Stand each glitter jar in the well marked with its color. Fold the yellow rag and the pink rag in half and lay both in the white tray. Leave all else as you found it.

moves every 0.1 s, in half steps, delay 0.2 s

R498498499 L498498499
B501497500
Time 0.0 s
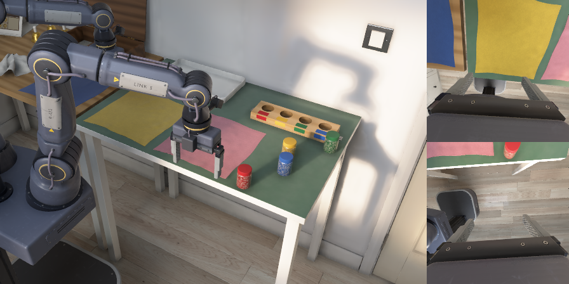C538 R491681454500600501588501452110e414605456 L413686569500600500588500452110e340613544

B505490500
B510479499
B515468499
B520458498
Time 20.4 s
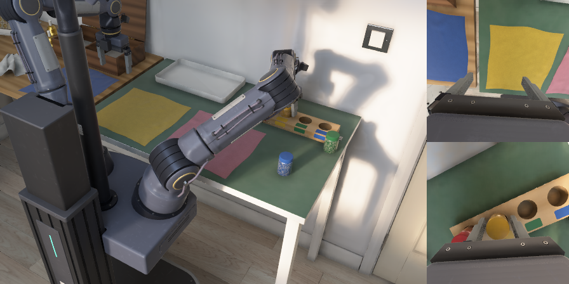C538 R570717575520597516565500424056e542643490 L413686594500600500587500451110e368607532

R499452497500500500514
R499430488
R494420473e488470473
R491440441
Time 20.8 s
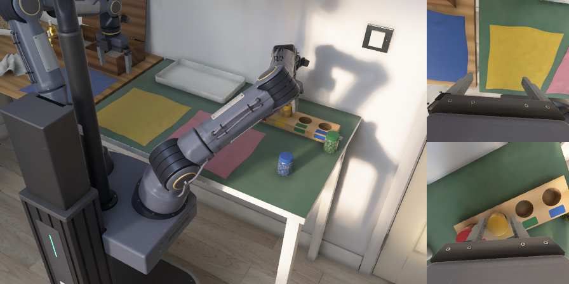C538 R570709574520597516565500424056e540639489 L413686594500600500587500451110e368607532

R487468413
R485490397
R483498391
R483502391
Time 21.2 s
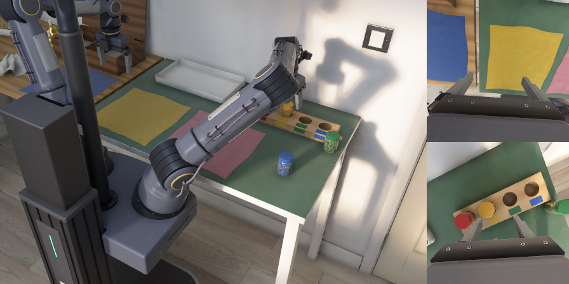C538 R567700559520597517565500424070e537630474 L413686593500600500587500451110e368607532

R482502393e453456419
R483502391e442456425
R483502391e429454435
R481502391
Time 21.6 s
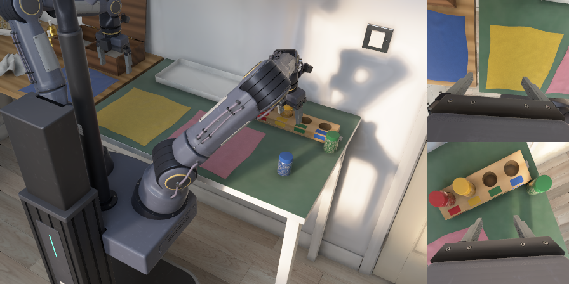C538 R564701536520597517565500424070e526620457 L413686594500600500587500451110e368607533

R482502393
R484502399
R486502406
R489500423
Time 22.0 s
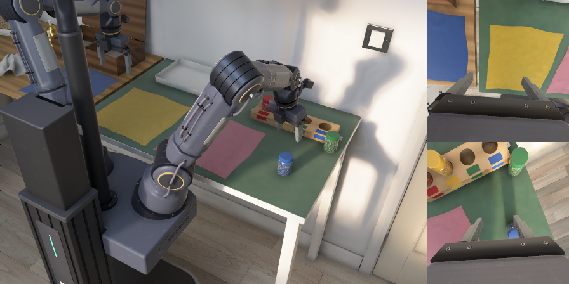C538 R561702515520597517564500424070e507610449 L413686593500600500587500451110e368607533

R492500446
R495500472
R497500488
hold
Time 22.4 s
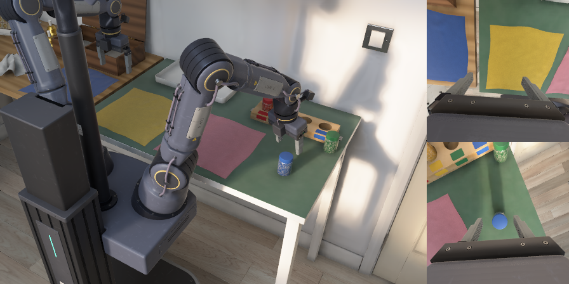C538 R559702503520596517564500423070e495606451 L412686594500600500587500451110e368607533

hold
R497520501
R499542502
R502558501
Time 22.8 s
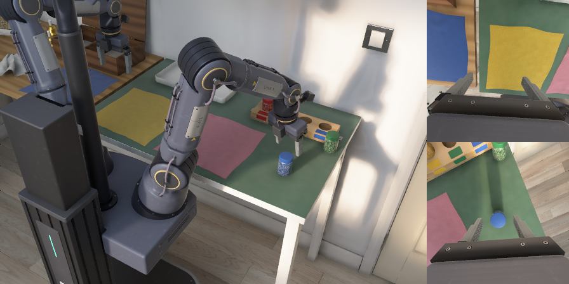C538 R559703503520597517564500423070e496606451 L412686594500600500587500451110e368607533

R502560501
R500556500
R497544501
R498522499
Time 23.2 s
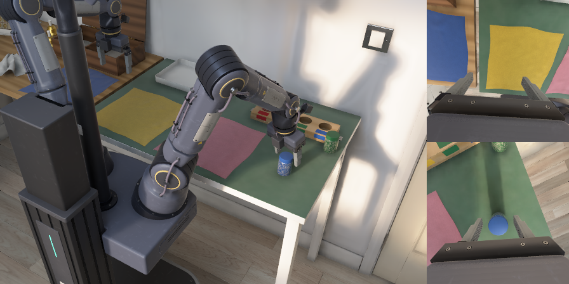C538 R560716503520597517564500423070e507610448 L413686594500600500587500451110e368607533

R498506499
hold
R498498499500500500468
hold
hold
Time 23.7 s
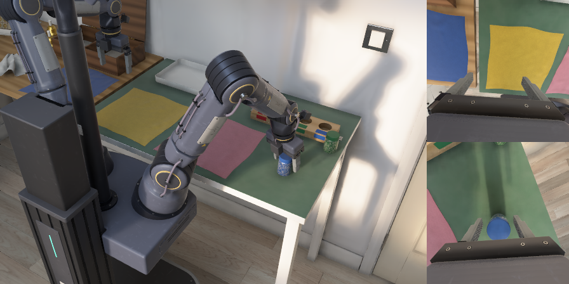C538 R560719504520597517564500423070e509611448 L413686594500600500587500451110e368607533

hold
hold
hold
hold
hold
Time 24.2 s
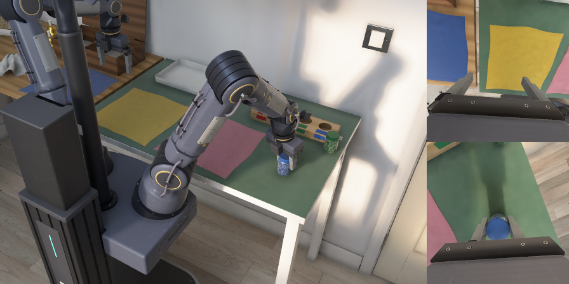C538 R560719504520597517564500423043e510611448 L413686594500600500587500451110e368607533

R499496497500500500493
R499482497500500500504
R498466499
R498450499
R498442499
R499448497
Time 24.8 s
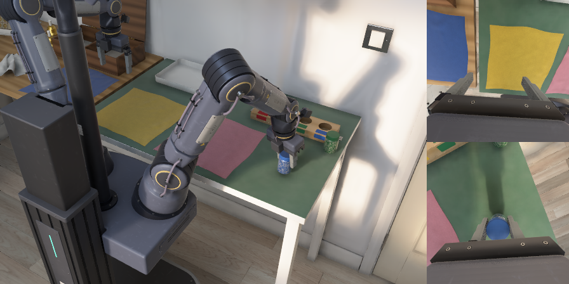C538 R560714503520597517564500423043e504609449 L413686594500600500587500451110e368607533

R499462497
R501480498
hold
hold
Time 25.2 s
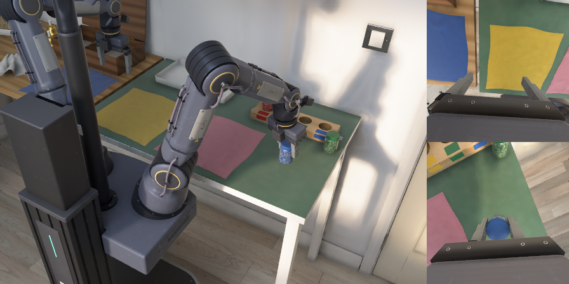C538 R560705503520597517564500424043e498607450 L412686594500600500587500451110e368607533

hold
R514498517
R532496541
R552496565e601544486
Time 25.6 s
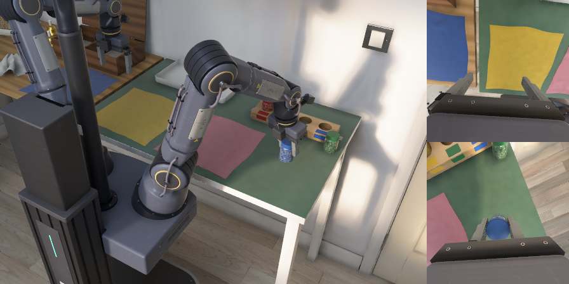C538 R561705505520597517564500424043e500607450 L412686594500600500587500451110e368607533

R563496579501500498500
R571494587
R571494591
R571494591
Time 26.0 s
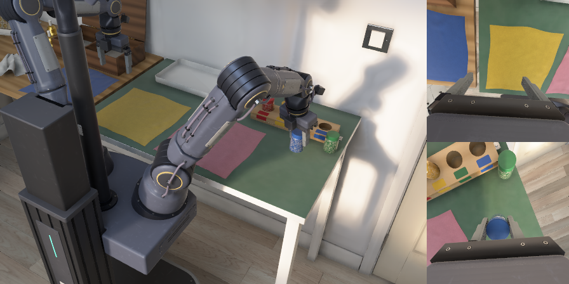C538 R573704520519597516565500424043e522618450 L413686594500600500587500451110e368607533

R569494586e578564560
R570494589e569566571
R570494589e558568581
R570496589e547568591
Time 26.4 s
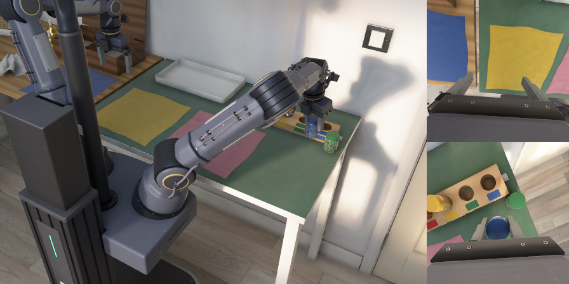C538 R588704539519597516565500424043e539631462 L413686593500600500587500451110e368607532

R563500579e536566591
R542520552
R522540525
R507546508
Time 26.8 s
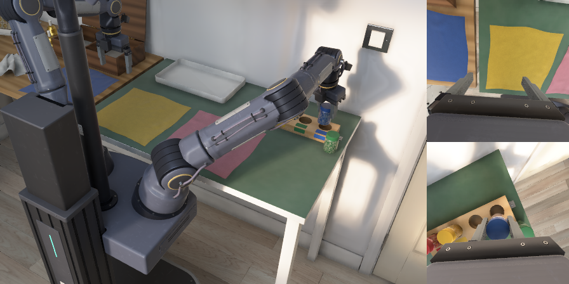C538 R600705555519597516565500424043e546644479 L413686594500600500587500451110e368607532

R502540501
R498536499
R497532497
R497518497
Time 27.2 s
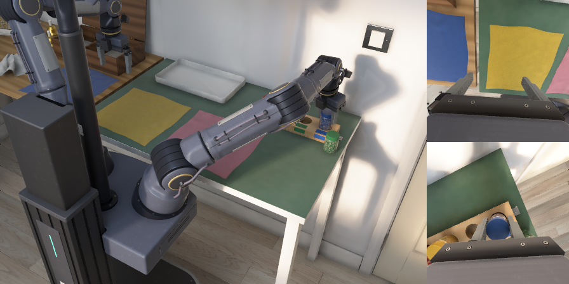C538 R602715556520597517565500424043e548648480 L413686593500600500587500451110e368607532

hold
hold
R497500497499500502514
hold
hold
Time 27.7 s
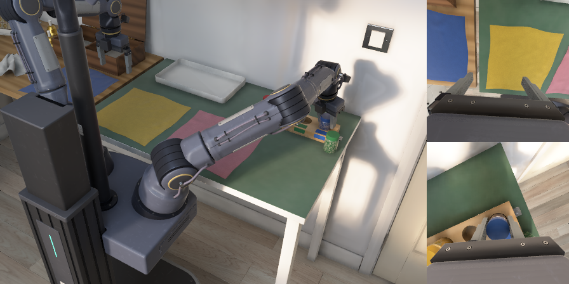C538 R602717556520597517565500424043e549649480 L413686594500600500587500451110e368607532

hold
hold
R498498499
R497486501
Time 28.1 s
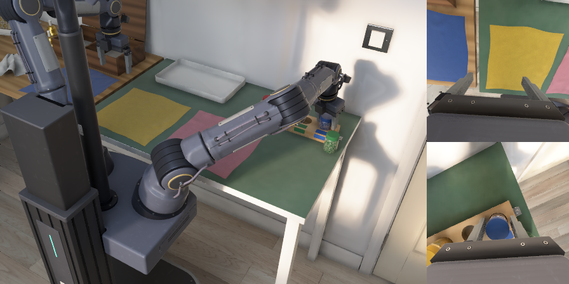C538 R602717556520597517565500424057e549649480 L413686593500600500587500451110e368607532

R497464501
R499438493501498498513
R499420482501494498500
R498428460500484500500
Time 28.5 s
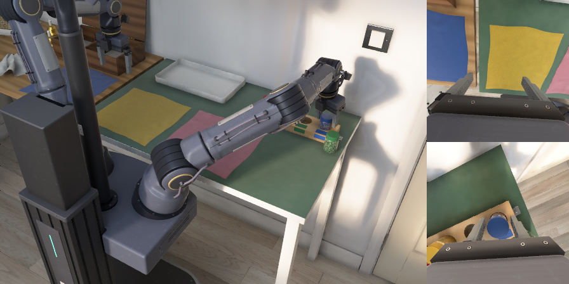C538 R602711556520597517565500424069e547646480 L413686594500600500587500451110e368607532

R498458436500474500500e496476441
R499486420500468500500e499484425
R498498416500464500500e497488424
R496502430500470500500e496490441
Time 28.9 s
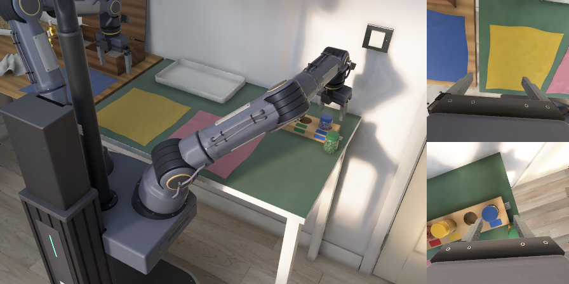C538 R602701544517596520576500436070e546641469 L413686593500600500587500451110e368607532

R497504448498478499500
R498502471500486500500
R498500486
hold
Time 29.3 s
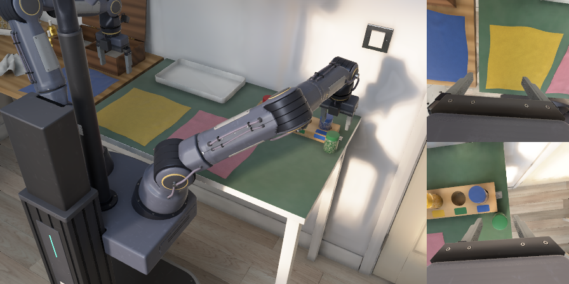C538 R602702533514596522586499450070e545639459 L413686593500600500587500451110e368607533

hold
hold
R498518499
R498540499
R498558499
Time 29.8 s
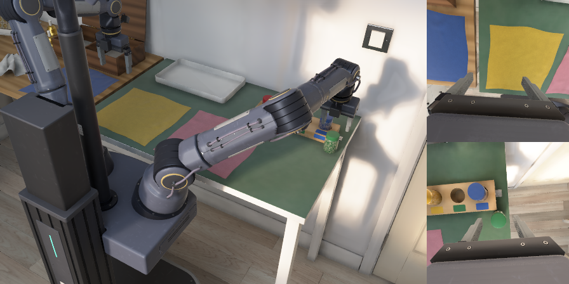C538 R601702533513596523587500450070e545639458 L413686594500600500587500451110e368607533

R498562499
R498554499
R498540499
R498520499
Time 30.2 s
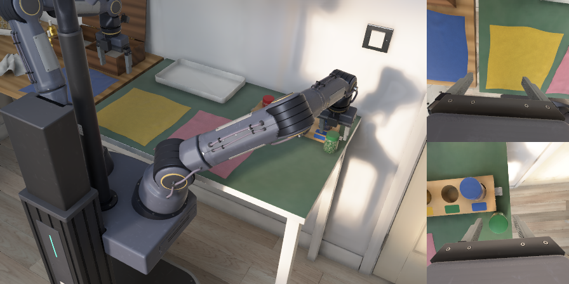C538 R601714533513597523587500450070e547643458 L413686594500600500587500451110e368607532

R498506499
hold
R498498499500500500468
hold
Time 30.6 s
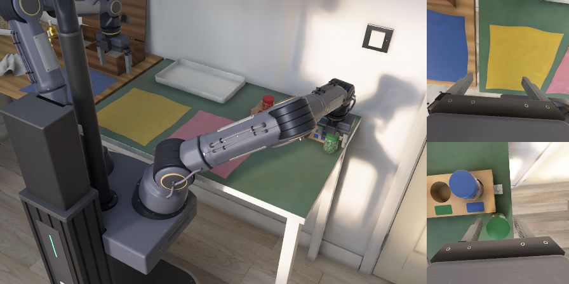C538 R602719533513597523587500450070e548644459 L413686593500600500587500451110e368607532

hold
hold
hold
hold
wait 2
